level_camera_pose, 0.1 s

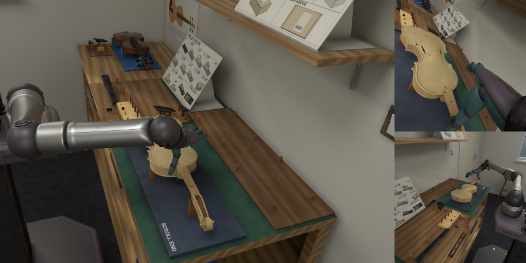R 4 621 873, 10 98 19, 38 -21 90, 96, tips 15 -36 106, 21 129 107, 4 130 108, -13 131 104, -31 125 83. Base. Camera 775, 4 52 86, 100 -8 0
R501655468510598519538479590096t500500500i500500500m500500500r500500500l500500500 B500500500

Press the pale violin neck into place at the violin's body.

R500657470506599516518484597096
